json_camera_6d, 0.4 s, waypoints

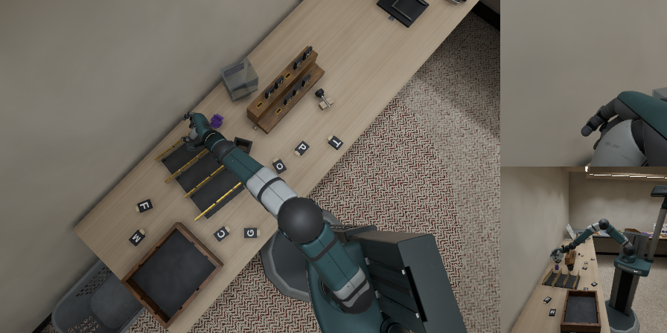R -234 -137 1045, -73 10 68, 3 -98 17, 39, tips 15 10 124, 15 85 126, 7 43 74. Base. Camera 1221, 0 -19 -98
{"arm": {"position": [-0.234, -0.137, 1.045], "rotation": [-0.687, -0.145, -0.712, 0.028, -0.984, 0.174], "gripper": 0.039, "thumb": [0.015, 0.010, 0.124], "index": [0.015, 0.085, 0.126], "middle": [0.007, 0.043, 0.074]}, "base": [0.000, 0.000, 0.000]}

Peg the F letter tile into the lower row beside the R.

{"arm": {"position": [-0.325, -0.011, 1.038], "rotation": [-0.672, -0.018, -0.740, -0.174, -0.968, 0.181], "gripper": 0.040, "thumb": [0.014, 0.010, 0.124], "index": [0.015, 0.084, 0.125], "middle": [0.007, 0.044, 0.073]}, "base": [0.000, 0.000, 0.000]}
